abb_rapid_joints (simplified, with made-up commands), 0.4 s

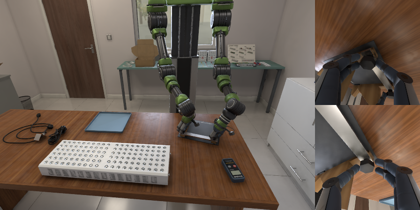R joints -17 28 51 29 -111 71, 499 -67 56, -22 -22 -95, 71 -71 0, 34, tips 0 -26 146, 12 25 146, -12 25 147. L joints -3 25 55 36 -75 128, 572 120 52, -34 -6 -94, 56 -81 -15, 35, tips 0 27 146, 12 -25 147, -12 -26 147. Torso joints 697. Base. Camera 1424 -205 704, -89 -2 -45, -1 100 -3
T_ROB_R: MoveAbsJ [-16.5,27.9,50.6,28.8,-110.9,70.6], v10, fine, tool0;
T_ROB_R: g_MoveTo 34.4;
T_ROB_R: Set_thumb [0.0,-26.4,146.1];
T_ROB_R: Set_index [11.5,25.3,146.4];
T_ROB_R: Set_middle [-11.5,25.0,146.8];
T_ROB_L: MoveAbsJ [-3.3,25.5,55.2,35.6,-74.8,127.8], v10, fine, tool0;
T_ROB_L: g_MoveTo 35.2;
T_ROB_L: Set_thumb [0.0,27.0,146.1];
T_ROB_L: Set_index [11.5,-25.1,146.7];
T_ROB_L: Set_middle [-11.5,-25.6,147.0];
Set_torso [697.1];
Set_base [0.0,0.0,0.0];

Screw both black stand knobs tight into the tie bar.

T_ROB_R: MoveAbsJ [-12.7,24.0,56.8,37.0,-102.9,87.4], v100, fine, tool0;
T_ROB_R: g_MoveTo 27.7;
T_ROB_R: Set_thumb [0.0,-26.4,145.1];
T_ROB_R: Set_index [11.5,18.9,146.4];
T_ROB_R: Set_middle [-11.5,17.5,146.7];
T_ROB_L: MoveAbsJ [-4.9,30.7,46.5,35.5,-82.1,111.7], v100, fine, tool0;
T_ROB_L: g_MoveTo 27.1;
T_ROB_L: Set_thumb [0.0,27.0,145.1];
T_ROB_L: Set_index [11.5,-17.4,146.7];
T_ROB_L: Set_middle [-11.5,-16.7,146.9];
